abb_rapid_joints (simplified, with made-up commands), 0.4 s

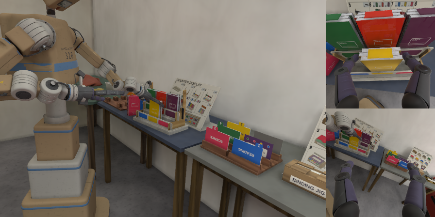R joints -48 30 41 139 -40 10 115, 306 -307 287, 81 55 -20, 58 -74 35, 126, tips 0 -74 146, 0 74 147. L joints 50 -3 -90 58 51 -91 151, 542 153 138, 66 49 -57, 59 -81 -1, 105, tips 0 61 146, 0 -60 147. Torso joints 589. Base. Camera 374 -1238 506, 15 95 -28, 99 -14 5
T_ROB_R: MoveAbsJ [-47.7,29.9,41.5,138.9,-40.1,10.4,115.0], v10, fine, tool0;
T_ROB_R: g_MoveTo 126.1;
T_ROB_R: Set_thumb [0.0,-74.4,146.1];
T_ROB_R: Set_index [0.0,73.7,146.7];
T_ROB_L: MoveAbsJ [50.1,-2.8,-89.9,58.5,51.4,-90.9,150.5], v10, fine, tool0;
T_ROB_L: g_MoveTo 104.7;
T_ROB_L: Set_thumb [0.0,60.9,146.1];
T_ROB_L: Set_index [0.0,-60.4,147.4];
Set_torso [588.6];
Set_base [0.0,0.0,0.0];

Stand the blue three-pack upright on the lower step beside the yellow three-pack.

T_ROB_R: Set_index [0.0,73.6,146.8];
T_ROB_L: MoveAbsJ [52.8,-2.3,-93.8,62.3,54.2,-96.2,149.9], v40, fine, tool0;
T_ROB_L: g_MoveTo 103.4;
T_ROB_L: Set_thumb [0.0,60.6,146.1];
T_ROB_L: Set_index [0.0,-59.4,146.4];
Set_base [0.0,-0.2,0.0];
